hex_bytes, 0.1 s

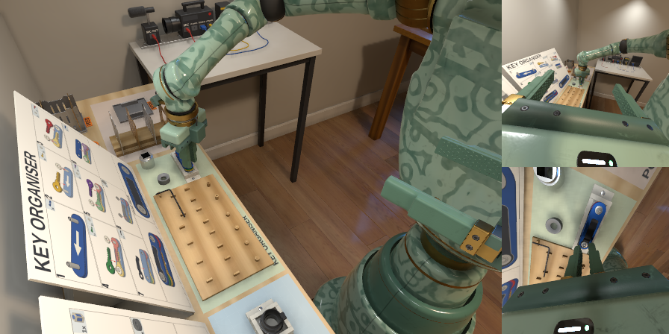R -141 528 581, 0 100 1, 44 0 90, 13. L 179 223 236, -67 7 74, 74 12 66, 110. Base. Camera 577, 1 69 73, 100 -1 0

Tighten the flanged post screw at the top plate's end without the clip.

800800800800800800E0D800800800800800800000800800800
